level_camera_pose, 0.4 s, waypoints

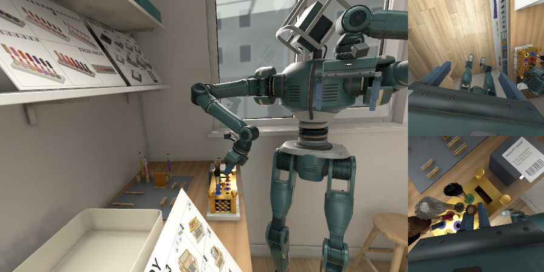R 78 382 856, -40 87 29, 60 0 80, 11. L 377 85 579, 0 100 0, -84 0 54, 110. Base. Camera 517, -2 24 97, 100 6 0
R520595464460587529560500580011 L594521395500600500416500554110 B500500500

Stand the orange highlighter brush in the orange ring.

R520596464459586530560500580023
